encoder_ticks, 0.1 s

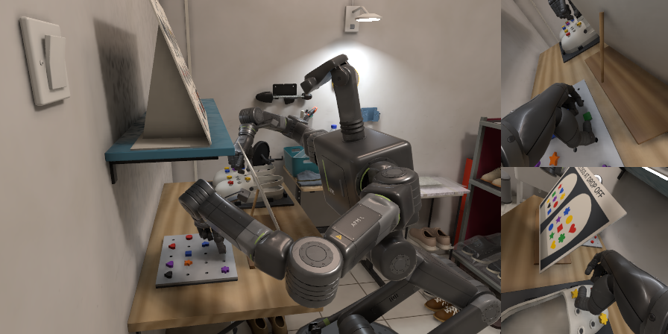R joints 94 94 -58 133 118 -66 -9, 353 -261 125, -4 12 -99, 62 78 7, 14, tips 17 26 107, 17 67 108, 7 43 74, -10 40 66, -22 39 60. L joints 90 35 -69 94 110 -78 -34, 476 59 29, -21 -1 -98, 6 100 -2, 19, tips 17 -23 107, 17 -71 108, 6 -44 74, -10 -41 66, -22 -39 59. Torso joints 132. Base. Camera 569 913 514, -19 -94 -29, -98 20 -1
3123,3122,1386,3565,3393,1300,1942,14,17,26,107,17,67,108,7,43,74,-10,40,66,-22,39,60,3069,2449,1260,3118,3300,1159,1664,19,17,-23,107,17,-71,108,6,-44,74,-10,-41,66,-22,-39,59,132,0,0,2048

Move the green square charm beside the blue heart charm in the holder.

3123,3121,1386,3565,3393,1300,1943,14,17,26,107,17,67,108,7,43,74,-10,40,66,-21,39,59,3059,2451,1257,3120,3291,1169,1664,15,18,-28,107,18,-66,108,6,-44,74,-10,-41,66,-21,-39,58,132,0,0,2048
